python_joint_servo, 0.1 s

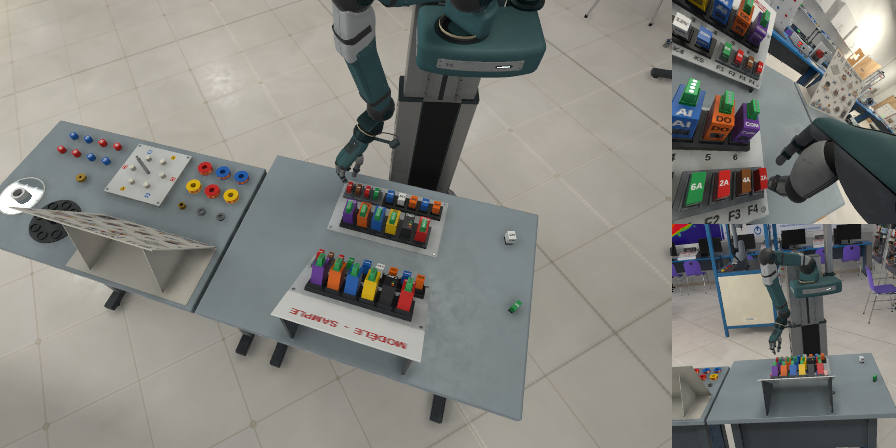R joints 52 66 134 -57 0, 289 -272 90, 0 0 -100, 61 -79 0, 8, tips 14 30 124, 17 64 127, 7 43 69. Torso joints 858. Base. Camera 1026 -186 1044, -51 -10 -86, -11 99 -5
arm.servo_j([0.914, 1.152, 2.332, -0.988, 0.000])
arm.gripper.move(0.008)
arm.move_thumb(0.014, 0.030, 0.124)
arm.move_index(0.017, 0.064, 0.127)
arm.move_middle(0.007, 0.043, 0.069)
torso.move(0.858)
base.move(0.000, 0.000, 0.000)

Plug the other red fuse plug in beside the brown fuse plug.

arm.servo_j([0.934, 1.011, 2.419, -0.933, -0.001])
arm.gripper.move(0.030)
arm.move_thumb(0.015, 0.015, 0.124)
arm.move_index(0.017, 0.079, 0.126)
arm.move_middle(0.007, 0.043, 0.074)
